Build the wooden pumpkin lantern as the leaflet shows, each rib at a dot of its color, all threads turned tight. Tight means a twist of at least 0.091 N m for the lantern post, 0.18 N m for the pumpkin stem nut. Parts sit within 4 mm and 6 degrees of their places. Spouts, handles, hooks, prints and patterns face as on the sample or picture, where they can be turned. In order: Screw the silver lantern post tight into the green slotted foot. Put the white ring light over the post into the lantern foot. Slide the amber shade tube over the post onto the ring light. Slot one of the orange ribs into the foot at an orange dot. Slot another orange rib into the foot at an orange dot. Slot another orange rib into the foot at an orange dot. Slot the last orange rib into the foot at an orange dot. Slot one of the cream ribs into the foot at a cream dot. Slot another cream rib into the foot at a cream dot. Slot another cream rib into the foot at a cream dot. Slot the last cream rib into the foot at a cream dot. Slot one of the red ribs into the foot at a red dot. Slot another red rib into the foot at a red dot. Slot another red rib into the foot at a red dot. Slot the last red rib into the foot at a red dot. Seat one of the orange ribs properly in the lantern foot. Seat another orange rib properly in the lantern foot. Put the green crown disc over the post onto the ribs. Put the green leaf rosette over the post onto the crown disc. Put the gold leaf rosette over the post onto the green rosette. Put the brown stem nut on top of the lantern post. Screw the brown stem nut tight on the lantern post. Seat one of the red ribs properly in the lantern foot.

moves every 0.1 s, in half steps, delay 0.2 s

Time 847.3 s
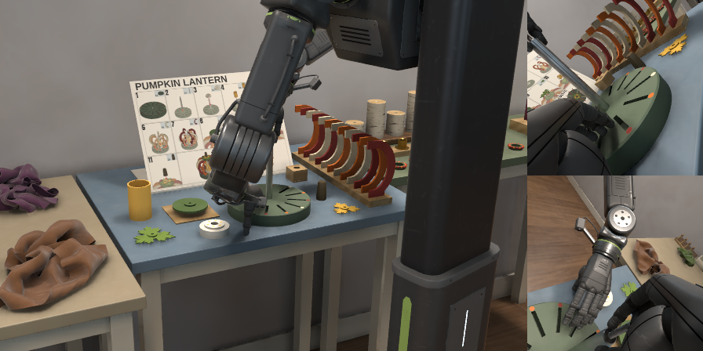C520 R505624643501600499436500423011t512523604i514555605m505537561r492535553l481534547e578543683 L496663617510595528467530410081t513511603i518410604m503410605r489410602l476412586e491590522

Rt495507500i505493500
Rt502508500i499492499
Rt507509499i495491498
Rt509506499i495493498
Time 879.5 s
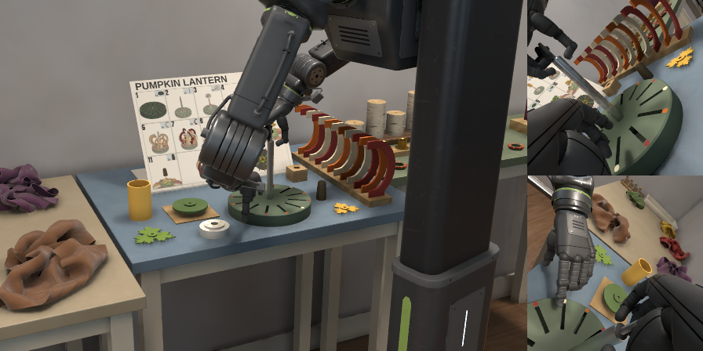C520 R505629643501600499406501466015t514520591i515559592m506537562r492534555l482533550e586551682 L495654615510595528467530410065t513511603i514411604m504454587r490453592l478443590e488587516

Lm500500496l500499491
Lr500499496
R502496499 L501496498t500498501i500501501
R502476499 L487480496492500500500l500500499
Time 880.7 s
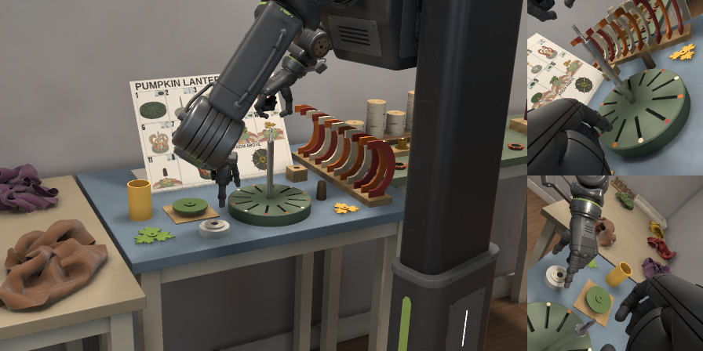C520 R508610649501600499404500471015t514520591i515559592m505537562r492534555l482533550e593539687 L480646611514599505466510406058t513509604i513412604m505463562r492466555l482467550e477582519

R549396604502524501500
R548398606502524501500
R548404608502524501500
R550422616500526500500
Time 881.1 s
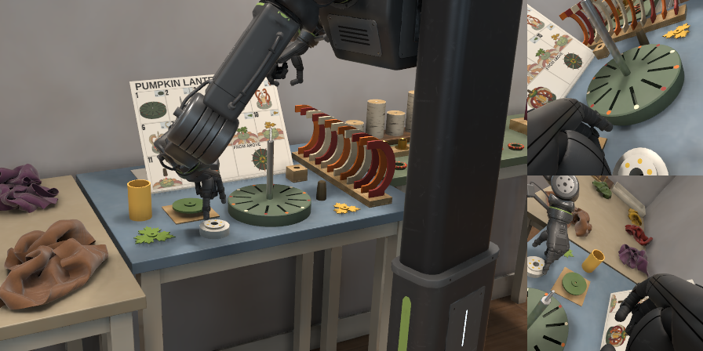C520 R515595666500600499401500484015t514520591i515559592m506537562r492534555l482533550e606528688 L474654610517598494465500406058t513509604i513412604m505463562r492466555l482467550e475583526

R554444624500526500500
R556474631500526500500e554490486
R559502634500526500500e538500490
R559524636502526501500e528506491
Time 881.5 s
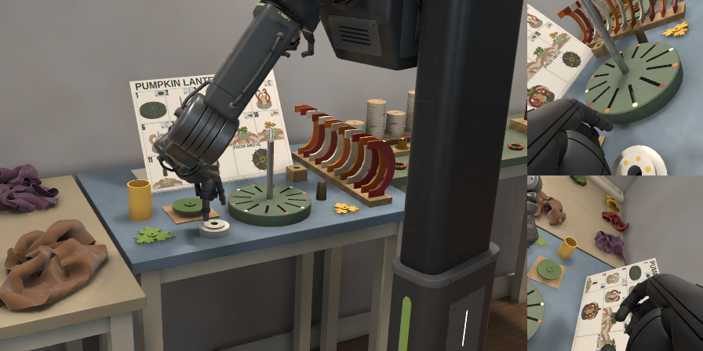C520 R522581684500600500400500498015t514520591i515559592m506537562r492534555l482533550e618522686 L474654610516598494465500406058t513509604i513412604m505463562r492466555l482467550e475583526

R559538636502526499500e516512494
R558544631502526499500e507514498
R555544626502524499500
R548538608502520501500
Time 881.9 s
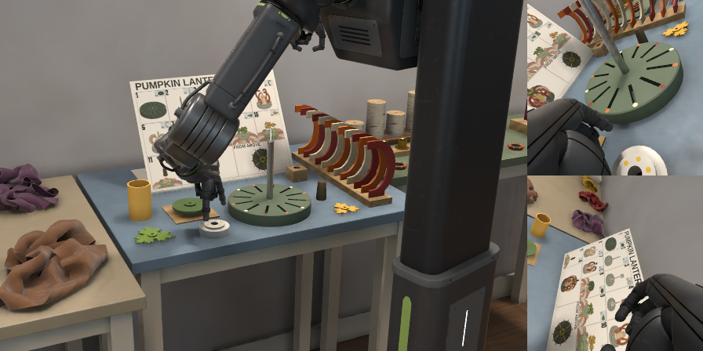C520 R531583705500600499401500511015t514520591i515559592m506537562r492534555l482533550e624522685 L474654610516598494465500406058t513509604i513412604m505463562r492466555l482467550e475583526

R538530586502516501500
R526518553
R513510527502506499500
hold
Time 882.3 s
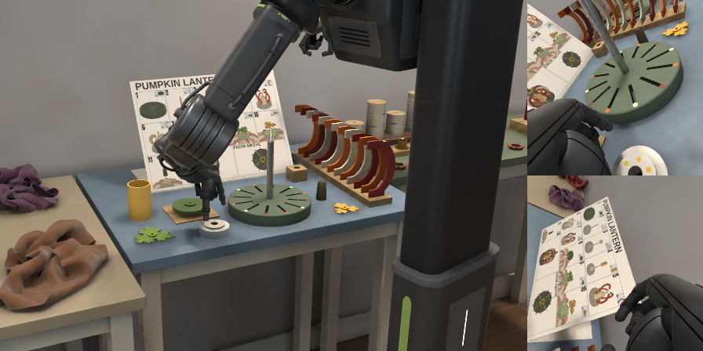C520 R539590723500600499403500523015t514520591i515559592m506537562r492534555l482533550e624525685 L474654610516598494465500406058t513509604i513412604m505463562r492466555l482467550e475583526

hold
R501498498
hold
hold
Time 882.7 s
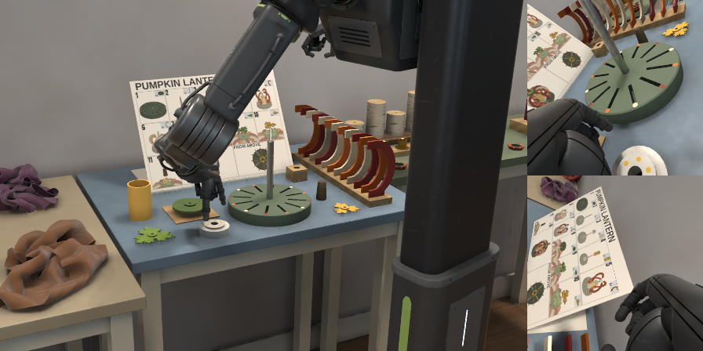C520 R540591727500600500403500525015t514520591i515559592m506537562r492534555l482533550e623526685 L474654610516598494465500406058t513509604i513412604m505463562r492466555l482467550e475583526

hold
hold
R499498496
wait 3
L497514495502500501500
L496530493
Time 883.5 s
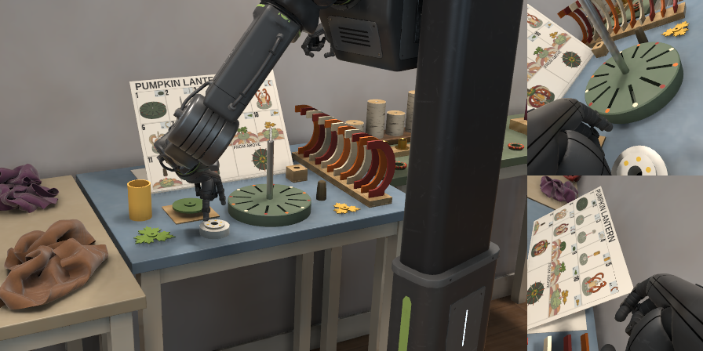C520 R540591727500600500403500525015t514520591i515559592m506537562r492534555l482533550e623526685 L474654610516598494465500406058t513509604i513412604m505463562r492466555l482467550e475583526

L496542493
L498548493
L499542496
L501534496
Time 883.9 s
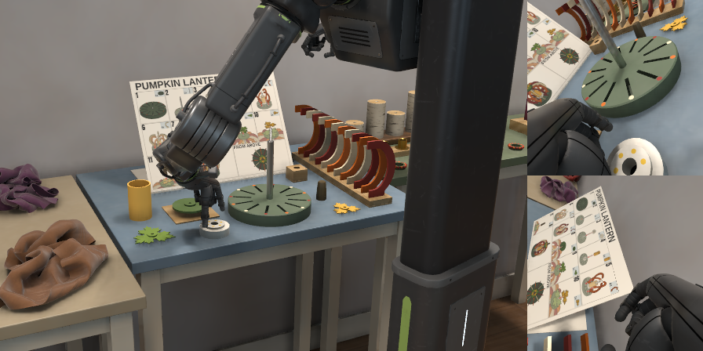C520 R540591727500600500403500525015t514520591i515559592m506537562r492534555l482533550e623526685 L473659609516598494465500406058t513509604i513412604m505463562r492466555l482467550e476584527

L501522498
hold
hold
L501500498t500495501i500506501
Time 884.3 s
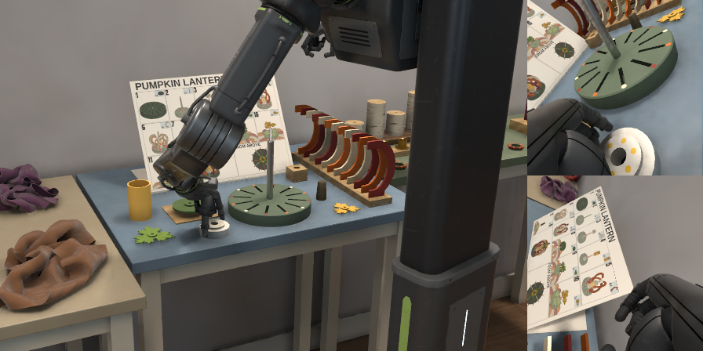C520 R540591727500600500403500525015t514520591i515559592m506537562r492534555l482533550e623526685 L473664609516598494465500406058t513509604i513412604m505463562r492466555l482467550e478586529

Lt500493501i500508501
hold
Lt499496500i499505500
Lt499497500i499505500
Lt500497500i500505500
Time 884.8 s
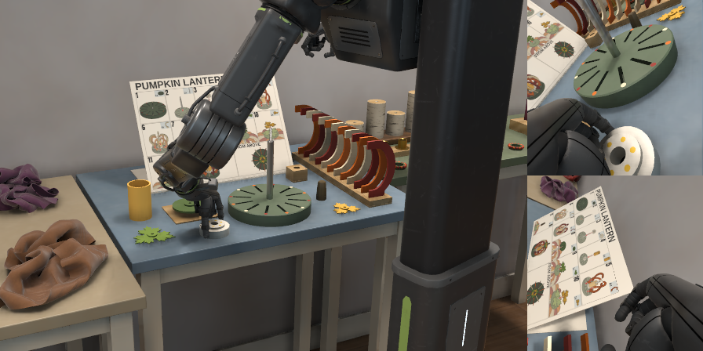C520 R540591727500600500403500525015t514520591i515559592m506537562r492534555l482533550e623526685 L473664609516599494465500406048t513502605i513420605m505463562r492466555l482467550e478586529

Lt500497500i500505500
Lt501500500i500501500
Lt500495501i500505501r500500499
Lt500490501i500510501m501500497r500500497l500500498
L501498498t500487500i501512500
L501492498l501500498
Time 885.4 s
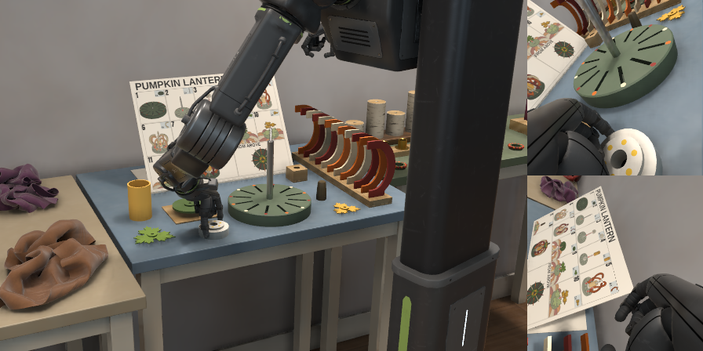C520 R540591727500600500403500525015t514520591i515559592m506537562r492534555l482533550e623526685 L473664609516599494465500406044t513500605i513424605m505463562r492466555l482467550e478586529

L501482498m500500497r500500498l501500498
L501468498t500489501r500500498
L501460498m500500497r500500498l500500498
L501466498
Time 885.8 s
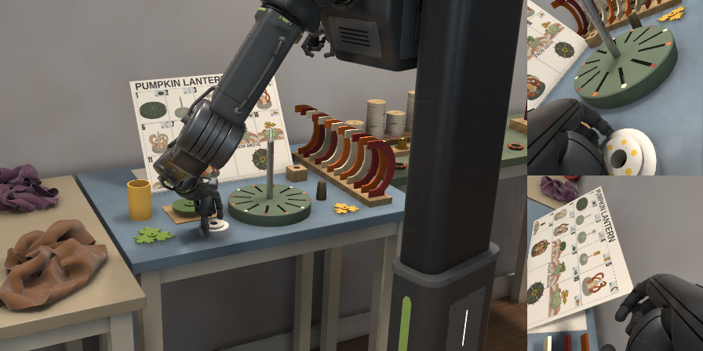C520 R540591727500600500403500525015t514520591i515559592m506537562r492534555l482533550e623526685 L473664609516599494465500406042t512499605i513425606m506463559r492466552l483467548e478586529

Lm500500498r500500498l500500498
L501490498
Lt501489500m500500498r500499498l500499498
hold
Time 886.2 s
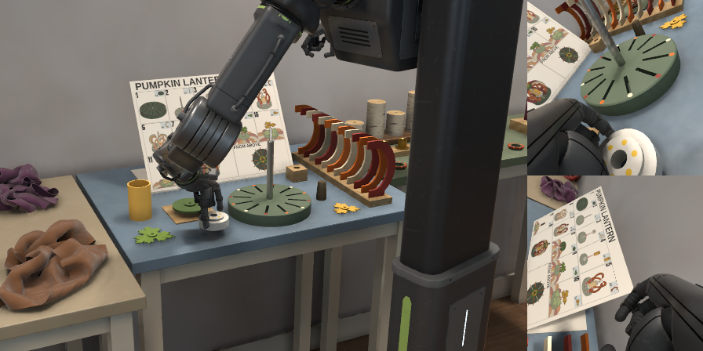C520 R540591727500600500403500525015t514520591i515559592m506537562r492534555l482533550e623526685 L473659609516599494465500406042t512499605i513426605m506463556r492467550l482467546e476585527

hold
L512478510500496500500i500511500m500499498r500499499l500499499
L524454524500492500500
L540424541500486500500
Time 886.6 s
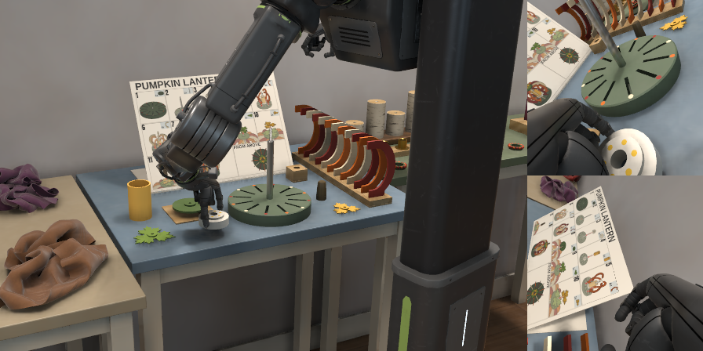C520 R540591727500600500403500525015t514520591i515559592m506537562r492534555l482533550e623526685 L473658609516599494465500406042t512499605i513426605m506463554r492466548l482466544e476584526

L551402554500482500500
L559388563500480500500t501488501r499499499
L562382566500480500500
L563378568502478501500
